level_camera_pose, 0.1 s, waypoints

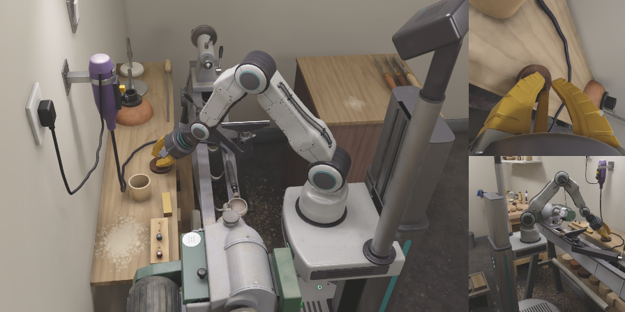R -219 1089 1232, -62 74 25, -69 -67 27, 16. Camera 1123, 2 66 75, 100 -2 0
R445772558438574525431433527016

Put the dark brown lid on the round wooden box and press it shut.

R445766558438574525431433527010
